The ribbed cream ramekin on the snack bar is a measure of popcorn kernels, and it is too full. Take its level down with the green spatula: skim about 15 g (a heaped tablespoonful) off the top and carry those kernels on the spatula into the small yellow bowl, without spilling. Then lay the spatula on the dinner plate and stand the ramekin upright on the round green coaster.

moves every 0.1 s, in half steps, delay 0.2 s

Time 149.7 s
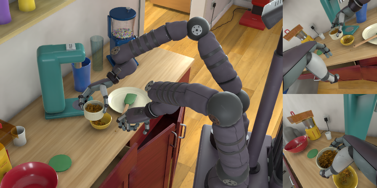C539 R452780571486566426402499518081t515495640i521590641m504591641r487589636l473588621e562695604 L499778538492599514598510481070t515500639i524416640m507416640r491468570l478468563e563679455

R443536399501518502500 L515492423504500503500
R443536399501518502500 L510496453503500501500
R444536401503518501500
R446534406500518500500
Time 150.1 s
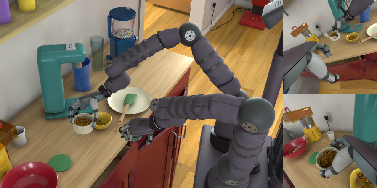C539 R442786555479566428404499527081t515495640i521590641m504591641r487589636l473588621e553699598 L502777523490598517597513480070t515500639i524416640m507416640r491468570l478468563e584678447

R451532411500516500500
R456528421500514500500
R462526428501512502500
R467524434501512502500
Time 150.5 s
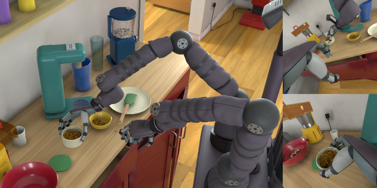C539 R432792541473566430407499536081t515495640i521590641m504591641r487589636l473588621e545704591 L502777521490598518597513481070t515500639i524416640m507416640r491468570l478468563e587678447

R470524439501512502500
R471522443500510500500
R473520446500510500500
R479518457
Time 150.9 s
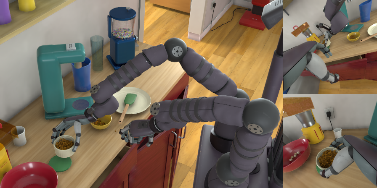C539 R426795531468566432409499542081t515495640i521590641m504591641r487589636l473588621e539709583 L502777522490598518597513480070t515500639i524416640m507416640r491468570l478468563e587678447

R486514467503506501500
R493508481
hold
hold
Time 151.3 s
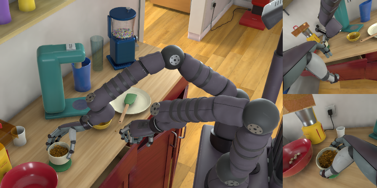C539 R422798524466566433411499545081t515495640i521590641m504591641r487589636l473588621e535712573 L502777521490598518597513480070t515500639i524416640m507416640r491468570l478468563e587678447

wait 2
R505506497
R505510497
R505518497
R505522497
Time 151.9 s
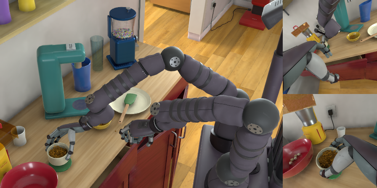C539 R421798523465566434411499546081t515495640i521590641m504591641r487589636l473588621e535712571 L502777521490598518597513480070t515500639i524416640m507416640r491468570l478468563e587678447

R504524498
R504524498502500499500
R504522498
R505520497t501514501i500492500m500495500
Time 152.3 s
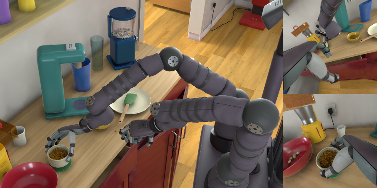C539 R421801523465567434411499546081t515495640i521590641m504591641r487589636l473588621e534714574 L502777522490598518597513480070t515500639i524416640m507416640r491468570l478468563e587678447

R505516497t500505501i500497500m500498500r500499500e488520517
R504512500t500499500i500501500m500501500r500501500l500501500e490518516
R504508500t500497500i500503500m500503500r500504500l500504500e492514511
Rt500496500i500505500m500506500r500506500l500506500e495510503
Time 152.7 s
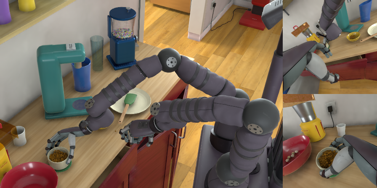C539 R421804523466567434411499546082t515494640i521591641m504591641r487589636l473588621e532716575 L502777521490598518597513480070t515500639i524416640m507416640r491468570l478468563e587678447

Rt500493500i500508500m500508500r500510500l500512500
Rt500493500i500506500
Rt500496500
Rr501501500l500502500
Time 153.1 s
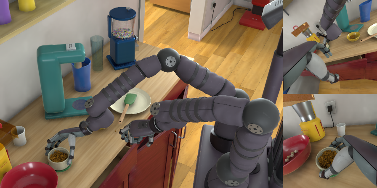C539 R421805523466567435411499546094t515488640i521596641m504597641r487596636l473596621e532717577 L502777521490598518597513480070t515500639i524416640m507416640r491468570l478468563e587678447

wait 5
R506504499
hold
hold
hold
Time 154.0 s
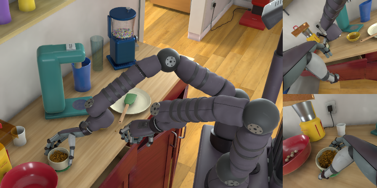C539 R421805523466567435411499546100t515485640i521599641m504600641r488600636l472602621e532717577 L502777521490598518597513480070t515500639i524416640m507416640r491468570l478468563e587678447

R504498500
R505492502
R509482504
R513472507
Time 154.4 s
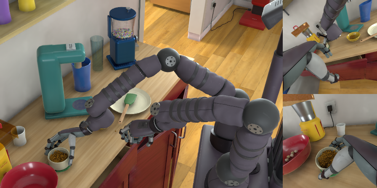C539 R421805523466567435411499546100t515485640i521599641m504600641r488600636l472602621e532717577 L502777521490598518597513480070t515500639i524416640m507416640r491468570l478468563e587678447

R516464510
R521454512
R530446514
R542438517
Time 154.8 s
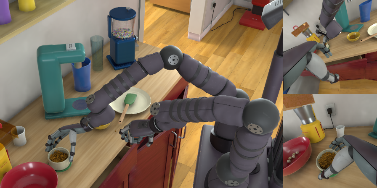C539 R422800525465567434411499546100t515485640i521599641m504600641r488600636l472602621e534713575 L502777522490598518597513480070t515500639i524416640m507416640r491468570l478468563e587678447

R552434519
R560432521
R560434521500500500500
R556440519
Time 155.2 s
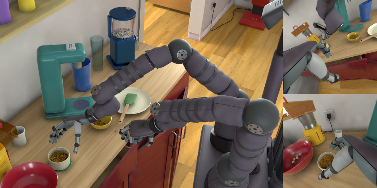C539 R428789528465567434411499546100t515485640i521599641m504600641r488600636l472602621e541704572 L502777521490598518597513480070t515500639i524416640m507416640r491468570l478468563e587678447

R547452514
R536466509
R522480504
hold
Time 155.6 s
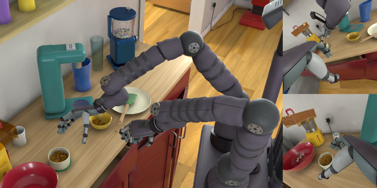C539 R436779531465567434411499546100t515485640i521599641m504600641r488600636l472602621e552694571 L502777521490598518597513480070t515500639i524416640m507416640r491468570l478468563e587678447

hold
R505502497
hold
hold
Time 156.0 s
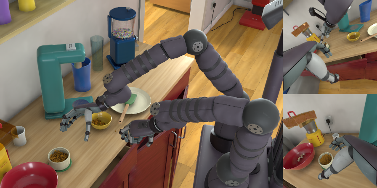C539 R438777531465567434411499546100t515485640i521599641m504600641r488600636l472602621e555691570 L502777521490598518597513480070t515500639i524416640m507416640r491468570l478468563e587678447

hold
hold
hold
hold
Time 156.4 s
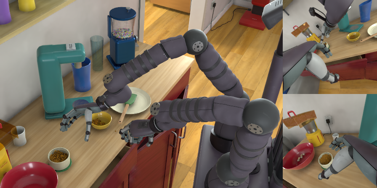C539 R438778531465567434411499546100t515485640i521599641m504600641r488600636l472602621e555691570 L502777522490598518597513480070t515500639i524416640m507416640r491468570l478468563e587678447

hold
hold
hold
hold
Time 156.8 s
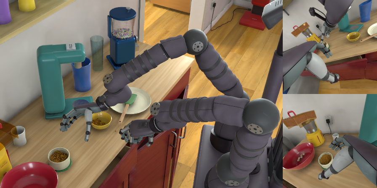C539 R438778531465567434411499546100t515485640i521599641m504600641r488600636l472602621e555691570 L502777521490598518597513480070t515500639i524416640m507416640r491468570l478468563e587678447

done
